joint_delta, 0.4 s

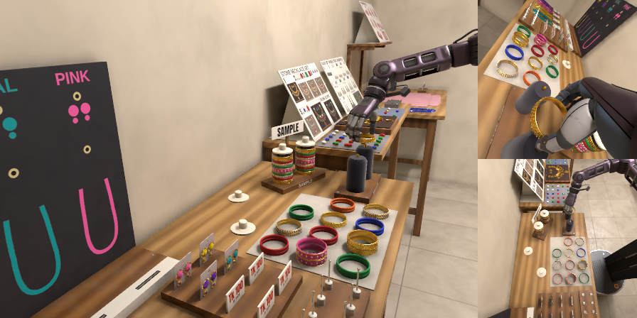R joints 97 92 -112 94 124 -56 -69, 384 -405 163, 0 1 -100, 57 82 1, 61, tips 13 3 105, 17 77 105, 3 76 105, -10 72 102, -23 73 92. Torso joints 673. Base. Camera 388 688 454, 33 -89 -32, -94 -34 -4

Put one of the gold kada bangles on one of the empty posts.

R484499497428541473421485t500511500i500493500m500497500r500500500l500501500 B500500500
